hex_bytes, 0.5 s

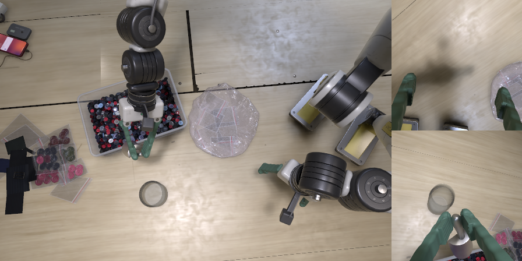R -156 752 136, -15 76 -63, -88 -39 -26, 14. L 238 790 53, 0 100 0, -77 0 64, 124. Camera 1021, -1 97 25, 100 1 0

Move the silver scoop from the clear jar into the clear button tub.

4C07007178665F43F9FFF800800800800800800000
